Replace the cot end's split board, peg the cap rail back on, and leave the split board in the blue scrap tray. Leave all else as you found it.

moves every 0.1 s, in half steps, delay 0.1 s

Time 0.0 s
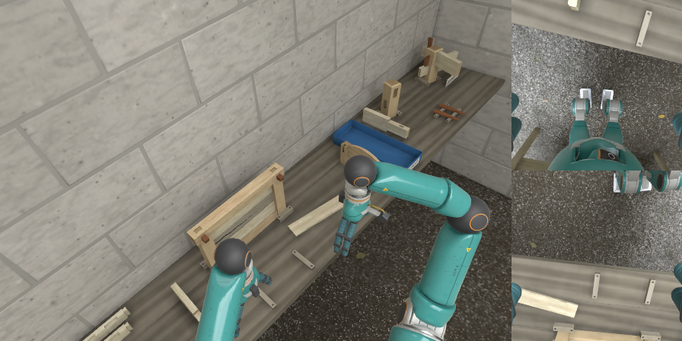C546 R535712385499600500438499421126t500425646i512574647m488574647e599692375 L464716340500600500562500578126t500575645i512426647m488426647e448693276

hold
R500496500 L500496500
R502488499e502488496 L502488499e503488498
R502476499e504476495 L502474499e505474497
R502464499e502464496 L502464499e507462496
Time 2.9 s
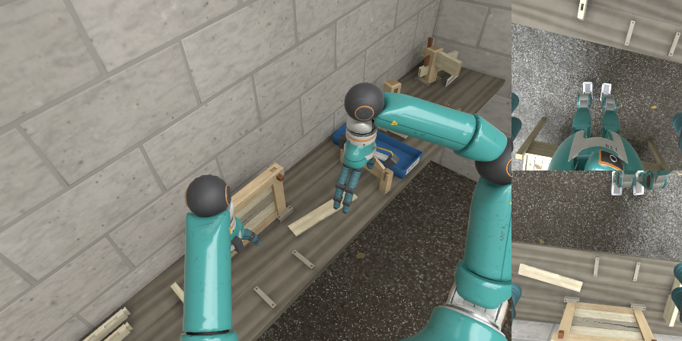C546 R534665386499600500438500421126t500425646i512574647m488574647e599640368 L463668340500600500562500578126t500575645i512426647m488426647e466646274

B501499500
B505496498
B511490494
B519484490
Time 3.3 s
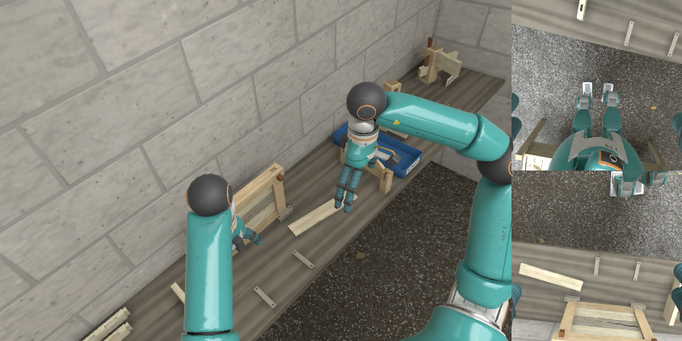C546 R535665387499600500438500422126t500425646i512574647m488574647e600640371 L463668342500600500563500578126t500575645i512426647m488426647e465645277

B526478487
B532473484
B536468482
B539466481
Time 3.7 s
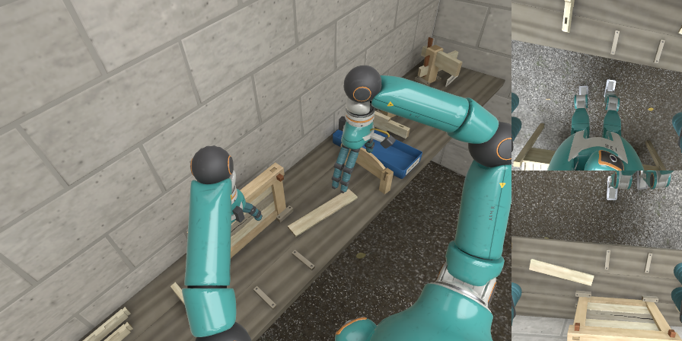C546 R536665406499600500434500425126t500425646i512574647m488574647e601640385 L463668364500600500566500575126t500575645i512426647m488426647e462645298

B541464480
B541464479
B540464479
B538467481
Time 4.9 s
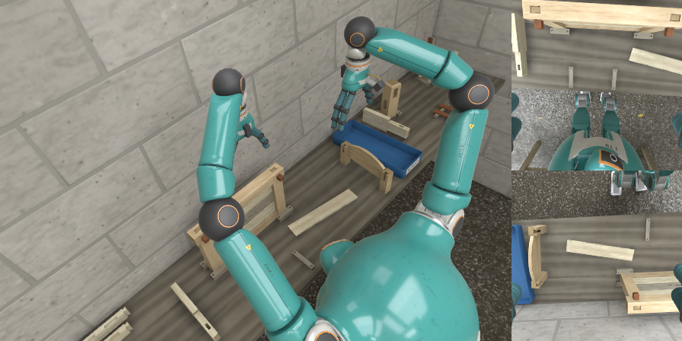C546 R545665452499600500426499433126t500425646i512574647m488574647e606640423 L468668419500600500575500567126t500575645i512426647m488426647e459645354

hold
hold
hold
hold
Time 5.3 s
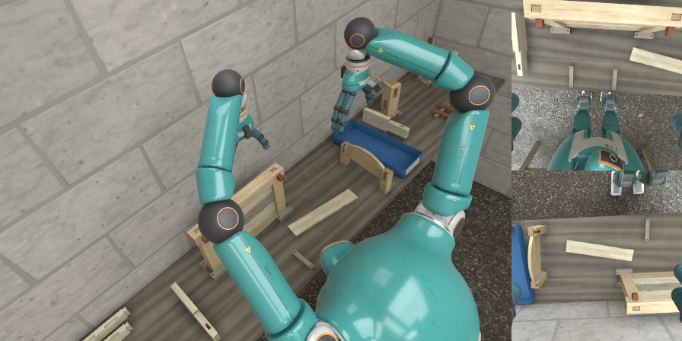C546 R545665452499600500426499433126t500425646i512574647m488574647e606640423 L468668419500600500575500567126t500575645i512426647m488426647e459645353

hold
hold
hold
hold
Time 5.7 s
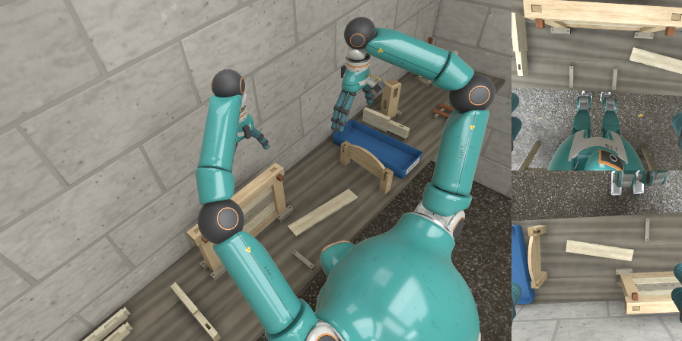C546 R545665451499600500426499433126t500425646i512574647m488574647e606640423 L468668419500600500575500567126t500575645i512426647m488426647e459645353

R499500498499498503500
R496500498499494505500
R493502497496490512500e513502499
R489504497495486519500
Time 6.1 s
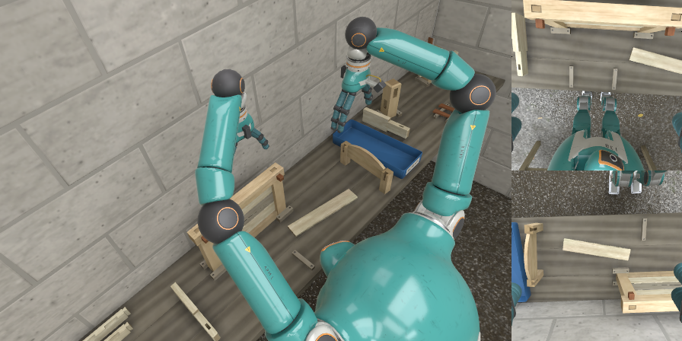C546 R544665451495600498428495430126t500425646i512574647m488574647e608640424 L468668419500600500575500567126t500575645i512426647m488426647e459645353

R485502498493482527500e527508498
R481500495492478533500e531510498
R476496491491474540500e538516501
R471488490494470548500e543520502
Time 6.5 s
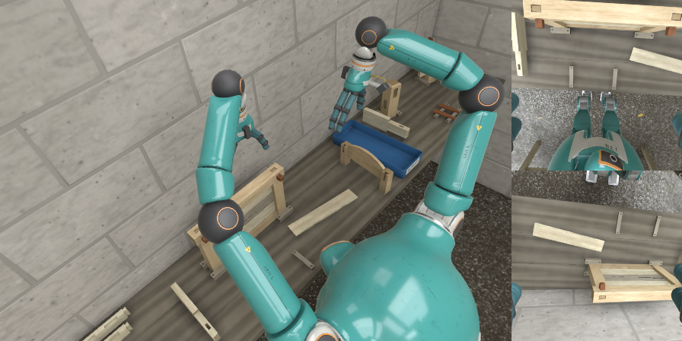C546 R540665450472595490444475421126t500425646i512574647m488574647e615643423 L468668419500600500575500567126t500575645i512426647m488426647e459645353

R467486492493470555500e545524506
R464474491495470561500e548530506
R464464494496472568500e548534511
R464456498496476572500e547542516
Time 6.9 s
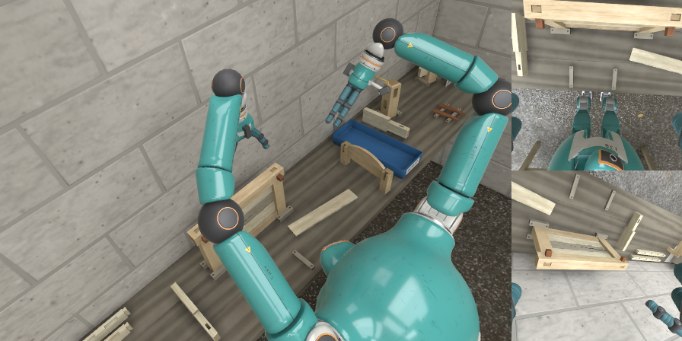C546 R531659448437574476479455413126t500425646i512574647m488574647e624649425 L468668419500600500575500567126t500575645i512426647m488426647e459646354

R464444503498482578500e547544516
R468440512498490578500e543550521
R474434523499496580500e539554526
R478436537497504576500e532558530
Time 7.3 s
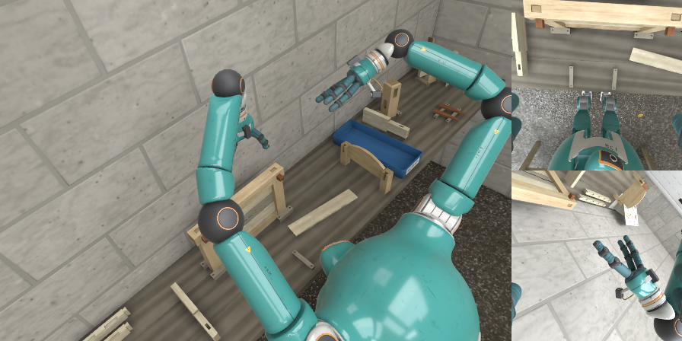C546 R524645450409527468516452414126t500425646i512574647m488574647e633659430 L468668419500600500575500567126t500575645i512426647m488426647e459645353

R481446551494514571500e523560535
R480458561490522564500e515562537
R477474567486528555500e507560540
R470500574481532539500
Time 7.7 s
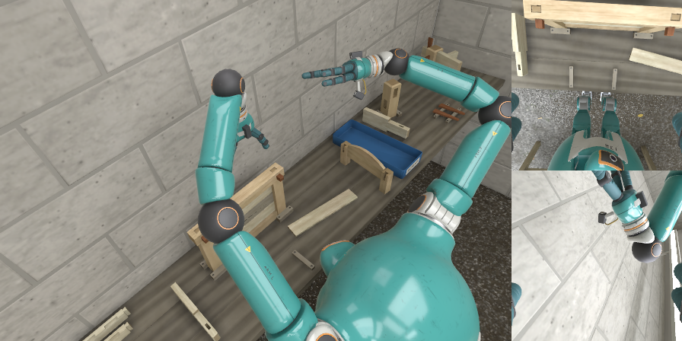C546 R519635462404480482525455414126t500425646i512574647m488574647e636672438 L468668419500600500575500567126t500575645i512426647m488426647e459646354

R460524570482534525500
R448554561480534510500e480548545
R437576547480530493500e474538541
R431592525482524481500e465528539
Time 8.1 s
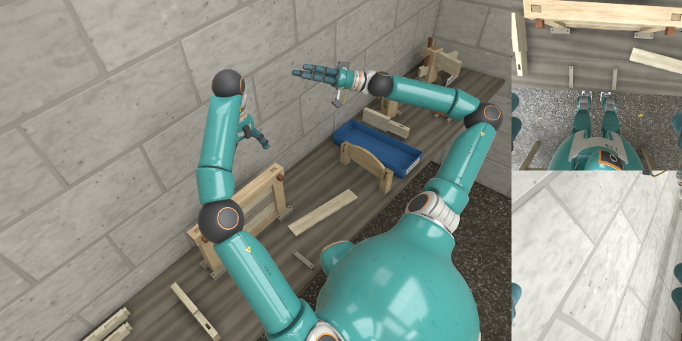C546 R508645476404472508509445417126t500425646i512574647m488574647e632682447 L468668419500600500575500567126t500575645i512426647m488426647e459645354

R427610502484516470500e463526539
R429622479491510461500
R433628458496502454500
R443628443499496452500
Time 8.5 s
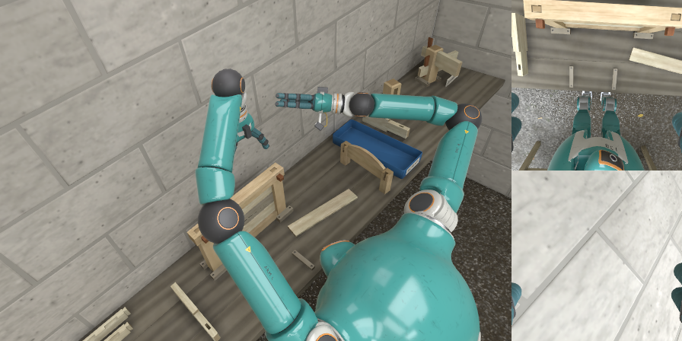C546 R493671472401499517487439422126t500425646i512574647m488574647e623686455 L468668419500600500575500567126t500575645i512426647m488426647e459645353

R456620431503490450500
R469614425505484450500
R481602425506482455500
R493592430508480458500
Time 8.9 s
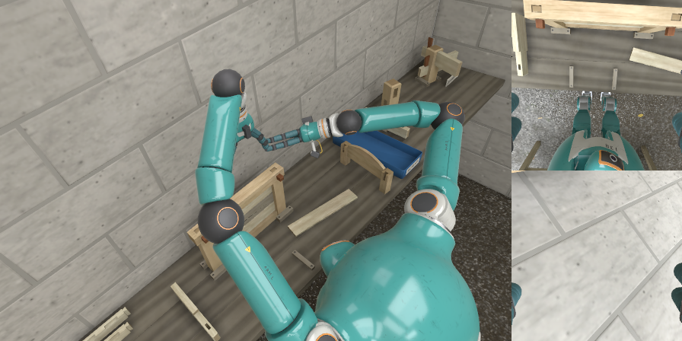C546 R485697456406533508475449418126t500425646i512574647m488574647e614687460 L468668419500600500575500567126t500575645i512426647m488426647e459645353

R500576437508480463500e469492511
R505560446508482470500e475490508
R506544459506486478500e481494507
R507532473502490485500e486498504
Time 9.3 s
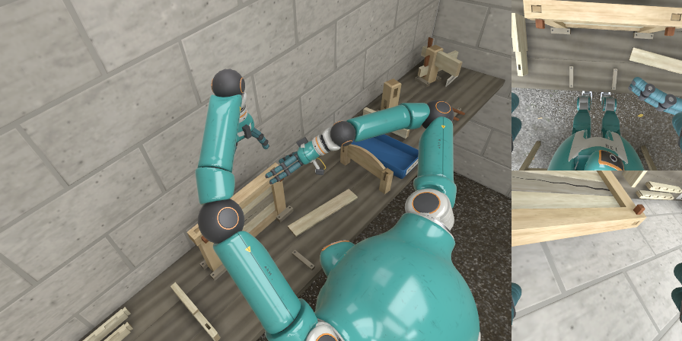C546 R486711444416554499476460412126t500425646i512574647m488574647e609686462 L468668419500600500575500567126t500575645i512426647m488426647e459645354

R505516485501494490500
hold
hold
hold
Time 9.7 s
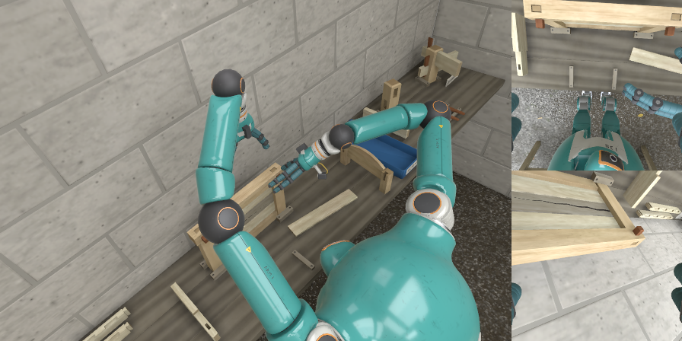C546 R487714442418557497476461411126t500425646i512574647m488574647e608686462 L468668419500600500575500567126t500575645i512426647m488426647e459645353

hold
hold
hold
R499502503502500496500t500508500i500492500m500492500 L496506498500490500500t500492500i500509500m500509500
R501506509502502492500t500512500i500488500m500488500 L491516496500478500500t500488500i500512500m500512500e490494483
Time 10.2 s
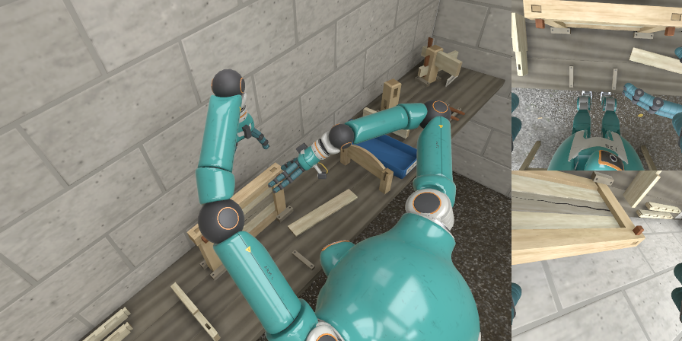C546 R487714442419558497476462411126t500427646i512572647m488572647e607686462 L468668418500600500573500568126t500573646i512428647m488428647e459645353

R501512518502502485500t500511500i500489500m500489500 L481530492500458500500t500489500i500511500m500511500e483490475
R501516525504502479500t500509499i500490499m500490499 L474538488500442500500t500491499i500511499m500511499
R502516527506502475500t500507500i500489500m500489500 L470544485500434500500t500493500i500511500m500511500
R502518527507502473500t500506500i500489500m500489500 L468546486500430500500t500494500i500511500m500511500
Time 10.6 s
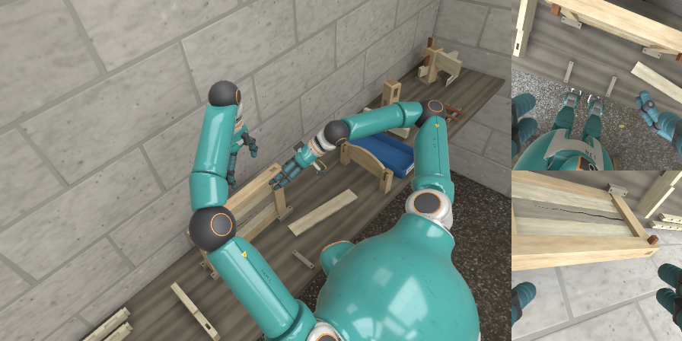C546 R488717447428569500470469410099t500440646i512557647m488557647e603685463 L463676416500600500542500591099t500560646i512444647m488444647e453644347

R502518527505502474500t500506500i500488500m500488500 L469548488500430500500t500494500i500512500m500512500
R501518530505502474500t500507500i500489500m500489500 L469548488500430500500t500493500i500512500m500512500
R501520530505502474500t500507500i500489500m500489500 L470548485499428498500t500492500i500512500m500512500
R501520530505502474500t500508500i500488500m500488500 L470546485499428498500t500492500i500512500m500512500
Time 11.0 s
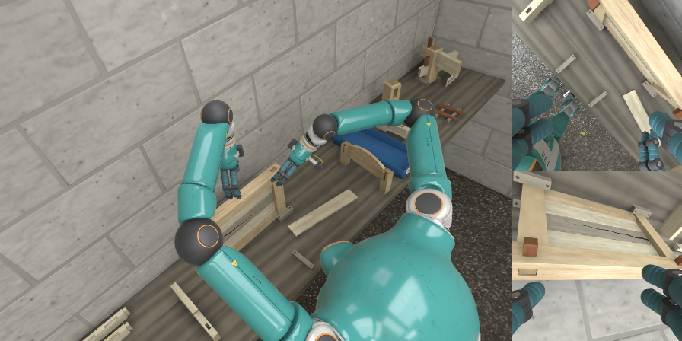C546 R489721454443582504463479409078t500448646i512543647m488543647e595684465 L456686413500600500490500599077t500552646i512458647m488458647e447646341

R501520530505502474500t500508500i500488500m500488500 L468548486500430500500t500491500i500511500m500511500e486498476
R503520528507502473500t500509500i500495500m500495500 L465550488503430501500t500491500i500505500m500505500e482502474
R503518528507502473500t500509500i500495500m500495500 L463552489504430500500t500491500i500505500m500505500e475510473
R500520528505502474500t500510500 L460558491504430500500t500489500
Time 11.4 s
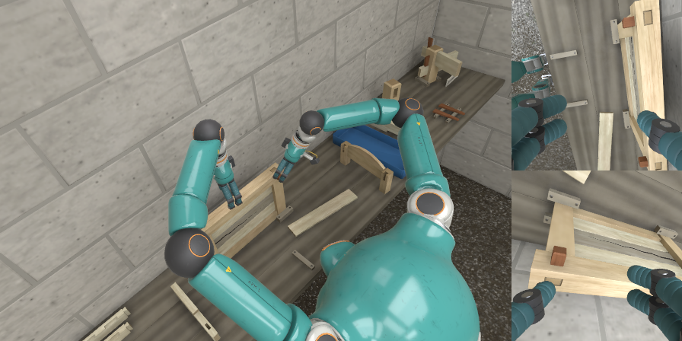C546 R490726460460591509459491409059t500458646i512534647m488534647e586683465 L449697411500600502441499581058t500541646i512467647m488467647e443647335

R500522528505502474500t500501499 L456564493507430500500t500498499i500504499m500504499
R501520530505502474500t500510498i500490498m500490498 L455564494510430501500t500490498i500510498m500510498
R500518528506502475500t500503500i500499500m500499500 L452566494510430501500t500499500i500501500m500501500
R500516523506502478500t500510499i500494499m500494499 L451568496510430501500t500491499i500504500m500504500
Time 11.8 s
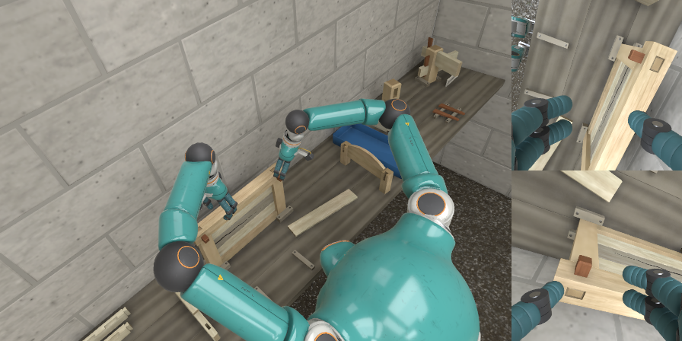C546 R490730466479597512458502409043t500467645i512527646m488527646e577683465 L439711409497600507409495541042t500533645i512474646m488474646e438650330

R500512516504502484500t500501501i500504501m500504501 L450570497513430502500t500499501i500495501m500495501
R501506509502500492500 L450568497513430502500
R500502504501500497500 L454562497511434503500e495504496
L459556497510440501500t500501500e499502503
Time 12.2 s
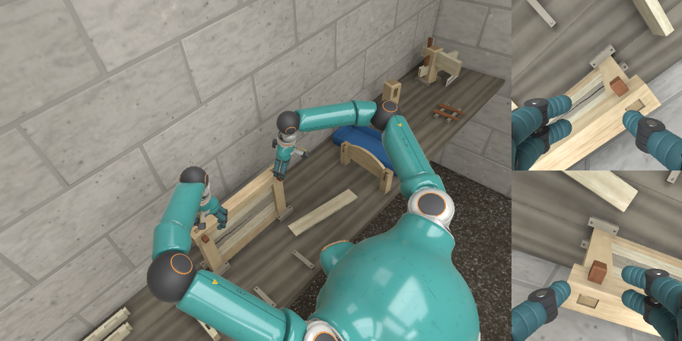C546 R490732469487598514458507410045t500468646i512530647m488530647e573683464 L428726409491599513401492490045t500532646i512470647m488470647e435652328

L471542499507456500500e499504505
R500500500 L481524500505474501500
L492514498503488501500
L497502499
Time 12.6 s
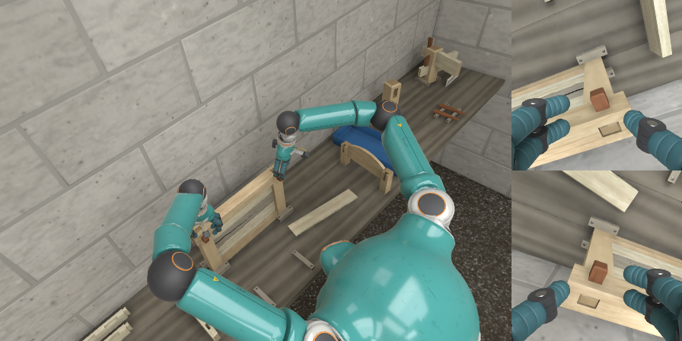C546 R490732469487598514457507410046t500468646i512531647m488531647e573683465 L423732409488598515406493467046t500532645i512469647m488469647e435653329

hold
hold
R498510501t500505500i500495500m500495500 L498510501t500496500i500504500m500504500
R497522502i500494500m500494500 L498522501t500495500i500505500m500505500
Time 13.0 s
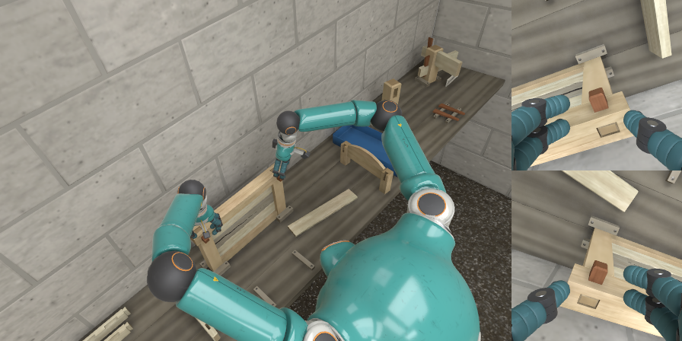C546 R490733469487598514457507410044t500469646i512530647m488530647e573683465 L423733409487598515406493467045t500531645i512470647m488470647e435653329

R493540504t500506500e495510503 L496540500t500495500i500505500m500505500
R492548507t500502500i500499500m500499500 L492550502t500495500i500505500m500505500
R492548507t500507499i500495499m500495499 L493546504500502500500i500502500m500502500
R493538504t500502500i500497500m500497500 L494532506t500490497i500507498m500507498
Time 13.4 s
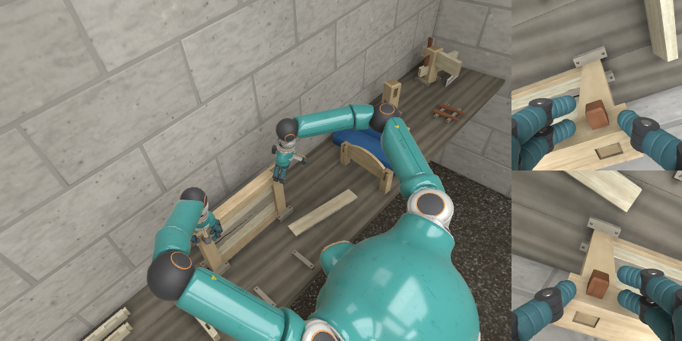C546 R489742470487598514457507410034t500474646i512525647m488525647e571687465 L422742409488598514406493468033t500525645i512475647m488475647e433656331

R495526503t500505499i500495499m500495499 L498522504t500497499i500502499m500502499
R498514504t500499500i500499500m500499500 L498514501t500493498i500506499m500506499
Ri500501500m500501500 Lt500504502i500499501m500499501
Li500498501m500498501
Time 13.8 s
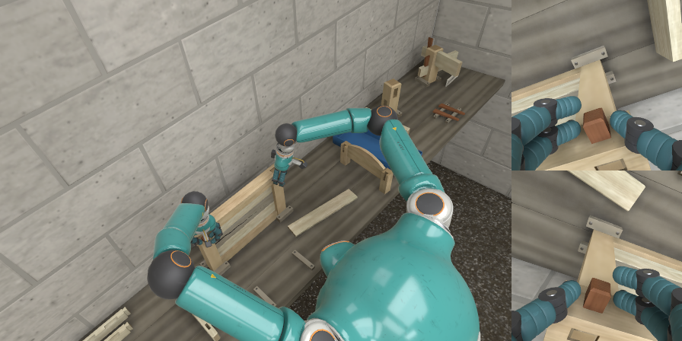C546 R488746470487598514457507410028t500477645i512522646m488522646e571688466 L422745410488598515406493468023t500519644i512480646m488480646e432658333

R500500500i500501500m500501500
hold
Rt500503500i500496500m500496500 Lt500496500i500503500m500503500
Rt500511500i500488500m500488500 Lt500489500i500511500m500511500
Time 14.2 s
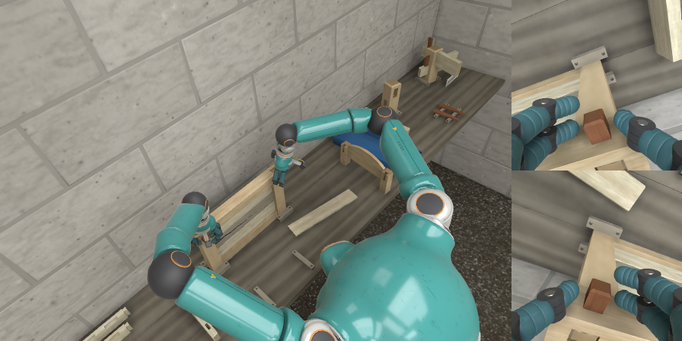C546 R488746470487598514457507410029t500477645i512522646m488522646e571689466 L422745410488598515406493468028t500523646i512478646m488478646e432658333

Rt500511500 Li500511500m500511500
Rt500503499i500498499m500498499 Lt500496499i500502500m500502500
Rt500507497i500495498m500495498 Lt500493497i500505498m500505498
Rt500511495i500493497m500491496 Lt500488495i500507497m500509496
